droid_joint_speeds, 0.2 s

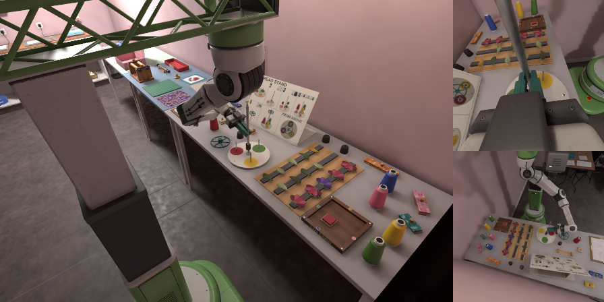R joints -104 54 101 58 -116 -103 127, 566 272 145, 8 -90 -42, -100 -9 0, 11. Torso joints 596. Base. Camera -71 -559 851, 41 68 -61, 82 -57 -8

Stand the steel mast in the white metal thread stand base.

[0.03, -0.02, 0.00, -0.09, 0.02, 0.00, 0.06, 1.00, 0.000, 0.000, 0.000, 0.00]
